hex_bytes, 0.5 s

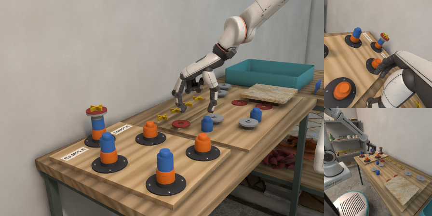R 105 381 1058, 0 100 0, -97 0 25, 74, tips 22 19 177, 33 114 178, 9 114 178, -14 57 93, -30 55 85. Base. Camera 1355, -1 34 94, 100 4 0

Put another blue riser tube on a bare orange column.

35E7459137F980B65875B800800800800800800800800800800800800800800800800800800
